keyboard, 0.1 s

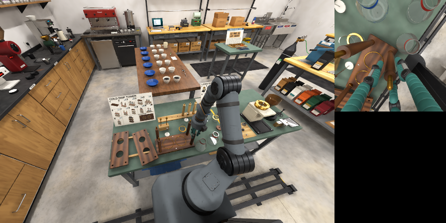R 214 772 470, 0 100 1, 100 0 -6, 38. Base. Camera 952, 0 73 68, 100 0 0

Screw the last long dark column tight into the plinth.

> e2 x23
